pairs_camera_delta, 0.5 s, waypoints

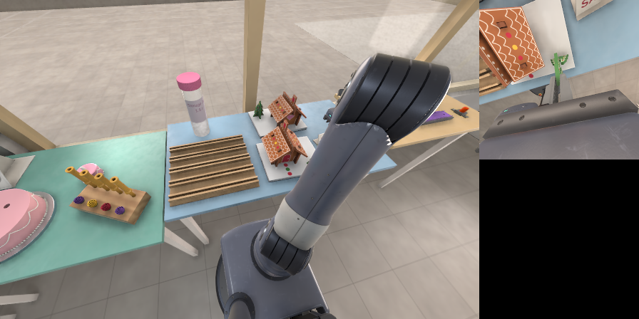R 370 -101 650, 0 60 80, 98 -16 12, 7. Base. Head -14 53. Camera 668, 0 -60 -80

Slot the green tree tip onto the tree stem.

position x=+0 y=+7 z=+10 grip=-2 | base forward=+0 left=+1 turn_left=+0.0
